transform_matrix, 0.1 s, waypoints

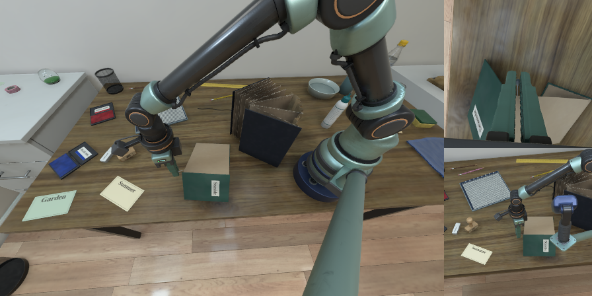R 290 396 90, 0 1 -100, 90 -43 0, 5. Camera 37 414 497, 46 -37 -81, -62 -78 0
matrix: 0.430 0.903 0.005 0.290 0.903 -0.430 0.007 0.396 0.008 0.002 -1.000 0.090; gripper: 0.005

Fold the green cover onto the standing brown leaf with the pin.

matrix: 0.433 0.901 0.005 0.286 0.901 -0.433 0.007 0.400 0.008 0.002 -1.000 0.094
